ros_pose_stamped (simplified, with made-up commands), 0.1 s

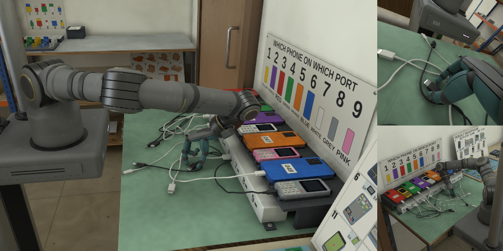R 419 -80 14, -19 -22 -96, -82 57 4, 13, tips 13 21 105, 13 57 106, 5 37 62. Base. Camera 297 -776 502, 14 88 -46, 99 -15 1
pose: {position: {x: 0.4195, y: -0.0800, z: 0.0137}, orientation: {x: 0.458, y: -0.877, z: 0.051, w: 0.137}}
gripper: {position: 0.0133}
thumb: {thumb_x: 0.0127, thumb_y: 0.0212, thumb_z: 0.1050}
index: {index_x: 0.0127, index_y: 0.0574, index_z: 0.1059}
middle: {middle_x: 0.0055, middle_y: 0.0368, middle_z: 0.0621}
base: {forward: 0.0000, left: 0.0000, turn_left: 0.000}

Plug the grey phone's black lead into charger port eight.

pose: {position: {x: 0.4180, y: -0.0798, z: 0.0134}, orientation: {x: 0.518, y: -0.843, z: 0.059, w: 0.128}}
gripper: {position: 0.0135}
thumb: {thumb_x: 0.0112, thumb_y: 0.0212, thumb_z: 0.1052}
index: {index_x: 0.0127, index_y: 0.0572, index_z: 0.1059}
middle: {middle_x: 0.0054, middle_y: 0.0368, middle_z: 0.0622}
base: {forward: 0.0002, left: 0.0000, turn_left: 0.000}
